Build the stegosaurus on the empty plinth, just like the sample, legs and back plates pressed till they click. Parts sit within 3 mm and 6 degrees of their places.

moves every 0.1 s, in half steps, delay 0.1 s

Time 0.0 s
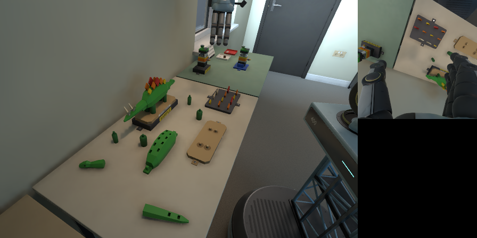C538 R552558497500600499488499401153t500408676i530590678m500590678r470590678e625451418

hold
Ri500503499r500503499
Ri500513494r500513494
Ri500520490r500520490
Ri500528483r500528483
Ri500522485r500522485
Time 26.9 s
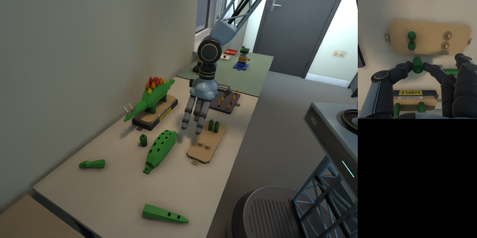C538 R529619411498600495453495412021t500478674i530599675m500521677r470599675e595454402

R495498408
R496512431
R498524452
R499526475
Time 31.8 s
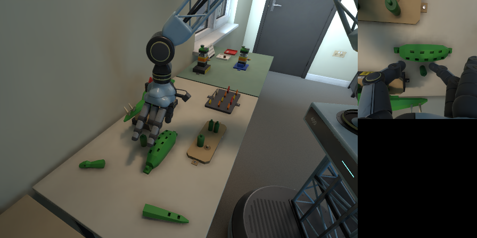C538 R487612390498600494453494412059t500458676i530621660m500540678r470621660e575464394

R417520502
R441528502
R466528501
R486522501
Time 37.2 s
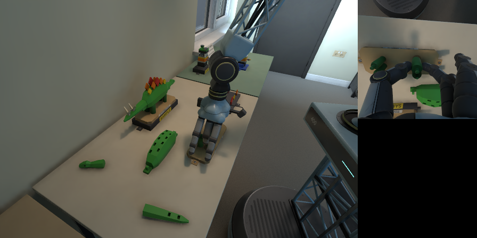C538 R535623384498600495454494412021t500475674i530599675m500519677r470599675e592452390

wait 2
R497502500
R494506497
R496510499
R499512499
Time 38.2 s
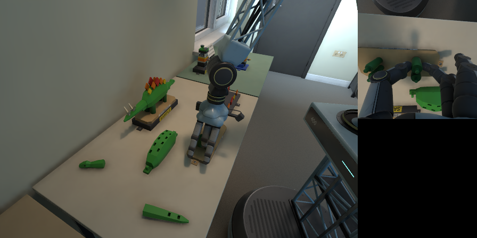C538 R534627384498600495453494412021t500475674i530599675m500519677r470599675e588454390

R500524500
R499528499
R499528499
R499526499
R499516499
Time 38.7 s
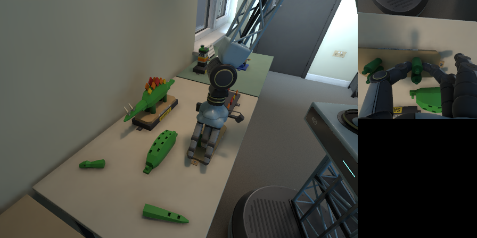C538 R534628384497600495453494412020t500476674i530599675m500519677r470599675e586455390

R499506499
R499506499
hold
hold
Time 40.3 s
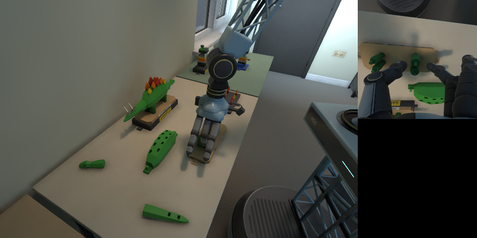C538 R533619384498600495459494409054t500459676i530616665m500536677r470616665e594451390

R423468495500426500500t500488500i500505496m500512500r500505496
R422482496500422500500t500488500i500505496m500512500r500505496
R422490496500420500500i500505496r500504496
R422496496500422500500t500496500
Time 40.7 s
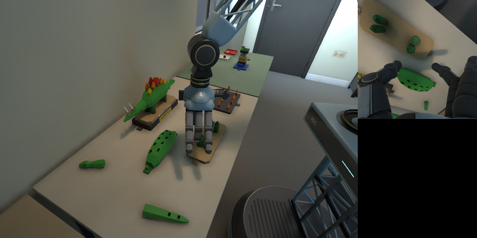C538 R519611383501600494508494400081t500446676i530622659m500550678r470622659e592454395

R422500496500422500500t500499500r500503497
R425502496500422503500t500501500r500503497
R428504496500426503500
R433508496500432503500
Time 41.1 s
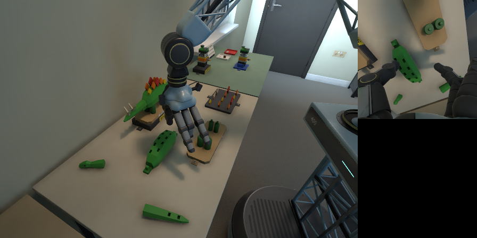C538 R503610382504600496561494421089t500442676i530625657m500554678r470621660e582463404

R445518495500446500500
R460524496500460500500r500503497
R477524498501476501500
R490518499500490503500
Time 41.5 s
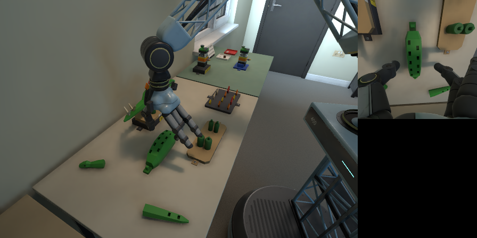C538 R491613382505600497587494452089t500443676i530625657m500554678r470620661e573472410

R499510499r500503497
hold
Rr500503497
Rr500507494
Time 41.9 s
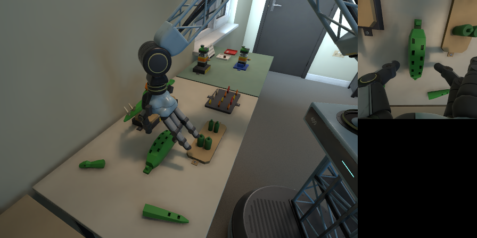C538 R489616381504600497590495456089t500443676i530625657m500554678r470618663e571474411

hold
Rr500508493
Rr500503497
hold
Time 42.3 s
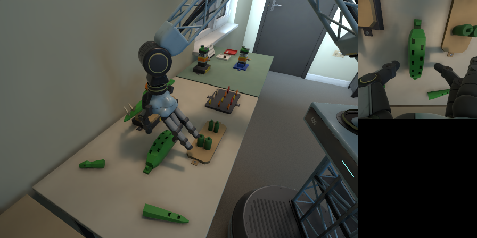C538 R490616381504600497590495456089t500443676i530625657m500554678r470624658e571474410

hold
R500508500t500504500m500496500
R500520500t500505500m500495500
R500540500t500505500m500495500
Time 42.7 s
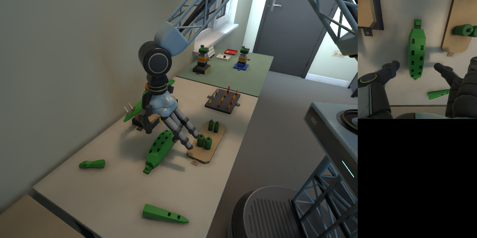C538 R490616381504600497590495456088t500443676i530625657m500554678r470624657e571474411

R500552500t500505500m500495500
R501554499501498501500t500505500m500495500
R501548499t500505500m500495500
R500536500t500505500m500495500
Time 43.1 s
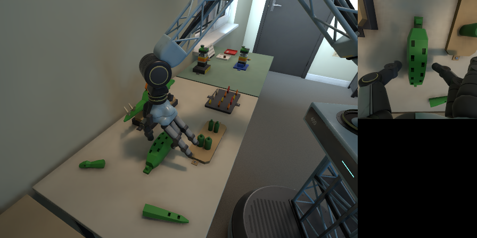C538 R490626381504600497590495456076t500449676i530625657m500548678r470625657e566479411

R500522500t500505500m500495500
R500510500t500505500m500495500
Rt500505500m500495500
Rt500505500m500495500
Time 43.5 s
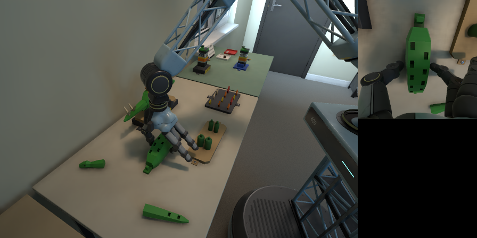C538 R490631381504600498590495457065t500454676i530625657m500542678r470625657e564482411

Rt500505500m500495500
Rt500505500m500495500
Rt500505500m500495500
Rt500507499i500499501m500489498r500499501
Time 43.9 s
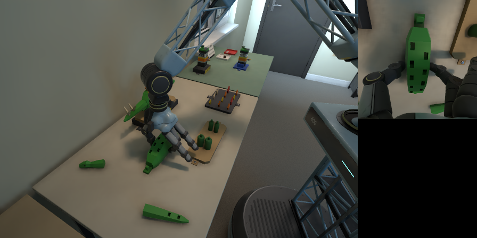C538 R490631381504600498590496456054t500459676i530625657m500537678r470625657e564482411

Rt500523493i500495504m500464487r500494505
Rt500538486i500493506m500445472r500493506
Rt500543482i500493506m500440466r500492506
Rt500543482i500492506m500439466r500492506
Ri500492506r500492506
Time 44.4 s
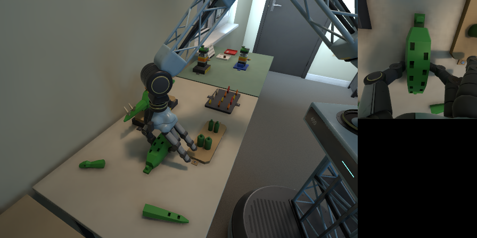C538 R490632381504600498590496456050t500462675i530619662m500534677r470618662e564482411

Ri500492506r500492505
R500496500i500492505r500492505
R500488500i500492505r500492505
R501474501501502499500i500493504r500492505
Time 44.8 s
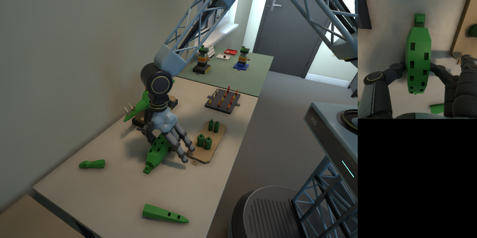C538 R490631381504600498590496456049t500462675i530610669m500535677r470608669e564482411

R506452503500512500500i500493504r500492505
R511432502500524500500i500494503r500493504
R523426508500546500500
R536432511500564500500i500496502
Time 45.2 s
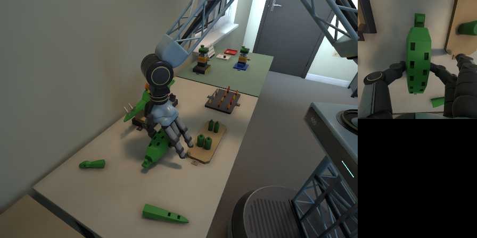C538 R491623382504600498586496449049t500462675i530601674m500535677r470599675e569476409

R542446514500576500500i500496502
R543458515500580500500
R540472515499580499500
R540478515499580499500
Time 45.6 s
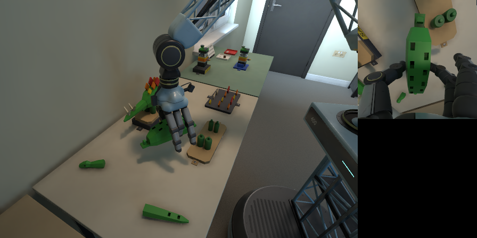C538 R499611384502600496549496413049t500462675i530597676m500535677r470597676e580464403

R543482515500580500500
R543486512501578499500
R542490514501578499500
R540492515500580500500
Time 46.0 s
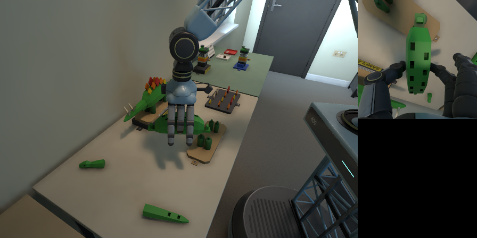C538 R507608387500600496493496400049t500462675i530596676m500535677r470597676e588456395

R542492514500580500500
R543492512500578500500
R542496514500578500500
R543496515500580500500
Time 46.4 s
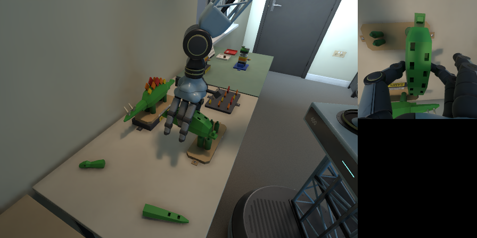C538 R516606390497600497439496421048t500463675i530596676m500534677r470597676e594451388

R543494515500580497500
R542496514500580497500
R540498513500580500500
R543500512500578500500
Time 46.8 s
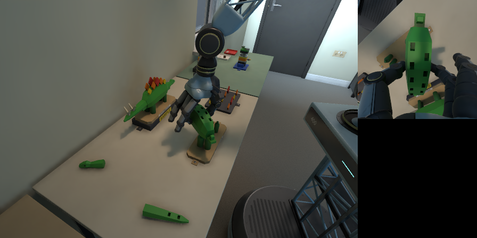C538 R525606393497600498405496468048t500463675i530596676m500534677r470597676e599447382

R542502514501578499500
R540508513501576499500
R532516510500564500500
R526522507500548500500
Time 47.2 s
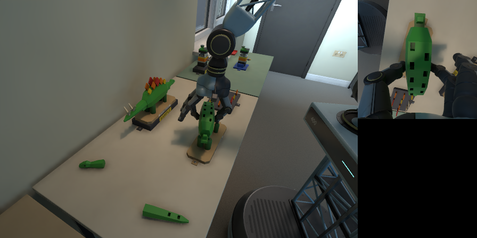C538 R533607396496600501403496524048t500463675i530596676m500534677r470597676e602445377

R516524506501528499500
R506520503501512499500
R503510500500502500500
hold
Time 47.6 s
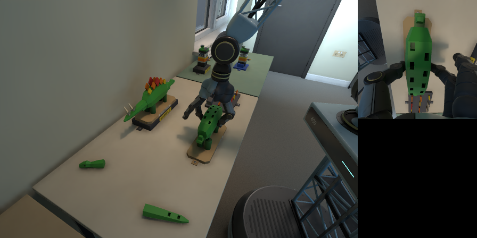C538 R537611397497600502412496547048t500463675i530596676m500534677r470597676e599446376

hold
hold
hold
hold
hold
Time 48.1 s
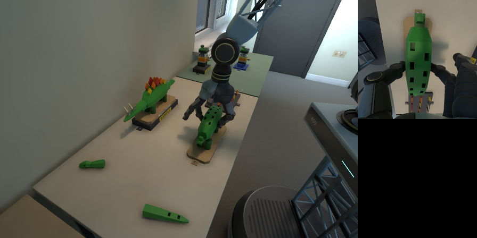C538 R537612397497600501411496546048t500463675i530596676m500534677r470597676e599446376

R500504500499502501500
R500508500497502503500
R501512501
R501512501
R500512500
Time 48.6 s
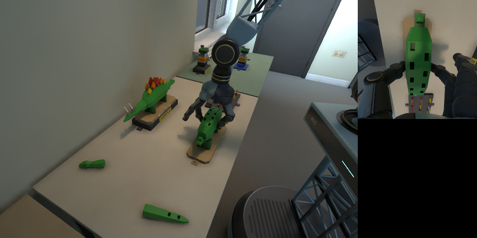C538 R537614397495600500412496547048t500463675i530596676m500534677r470597676e598447377

R499512499
R500512500
R500512500
hold
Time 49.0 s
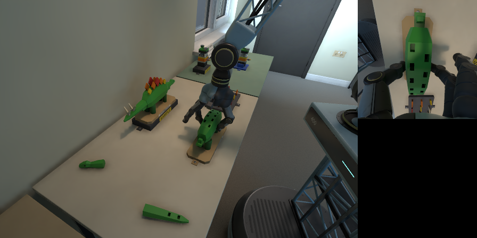C538 R537616397496600500412496547048t500463675i530596676m500534677r470597676e596448378

R500504500
hold
hold
hold
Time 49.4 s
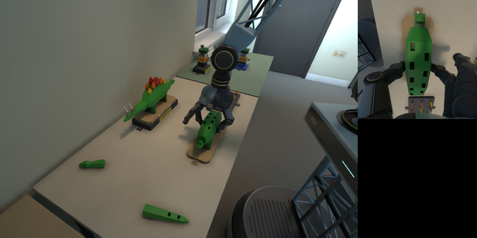C538 R537618397495600500412496547048t500463675i530596676m500534677r470597676e595449378

R500500500t500522494m500465488
R500502500t500499500m500499500
R500504500m500500501
hold
